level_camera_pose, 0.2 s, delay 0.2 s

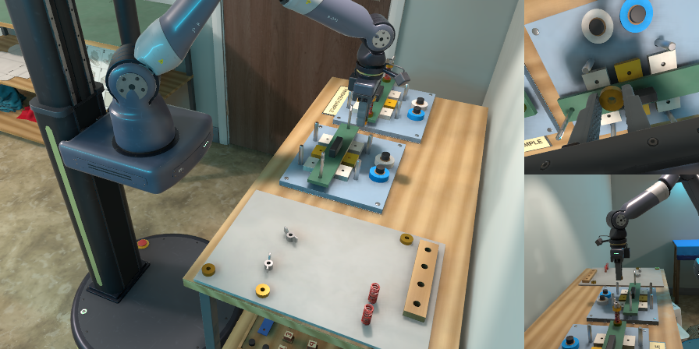R 260 608 1009, 0 100 0, -39 0 -92, 27. Base. Camera 1531, 0 62 79, 100 -1 0
R565652502500600500461500408027 B500500500

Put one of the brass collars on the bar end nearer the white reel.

R563649524500600500459500409000
